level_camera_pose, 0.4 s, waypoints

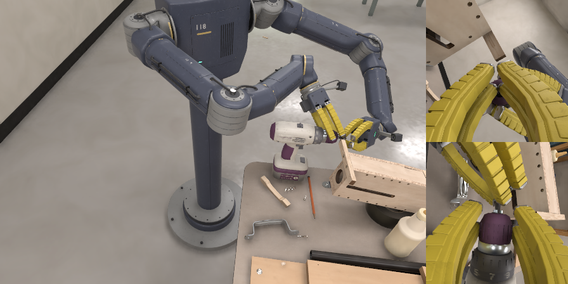R 376 654 687, 43 62 -65, -11 -68 -72, 39. L 409 652 668, -77 -27 -58, 5 -93 37, 1. Camera 852, -1 70 71, 100 1 0
R594664422543562435489432428039 L602663417423473442505407537001

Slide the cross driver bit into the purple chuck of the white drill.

R594663422543562434489431428033 L603663417423473442505407537000
